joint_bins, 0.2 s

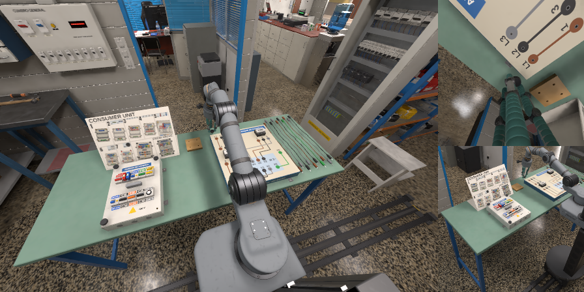R joints 6 -3 62 42 -22 79 67, 768 -43 71, 16 0 -99, -99 4 -16, 30. Torso joints 763. Base. Camera 16 145 737, 65 -21 -73, -30 -95 0

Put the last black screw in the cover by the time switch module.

128 126 122 135 128 126 123 35 128 128 128 128
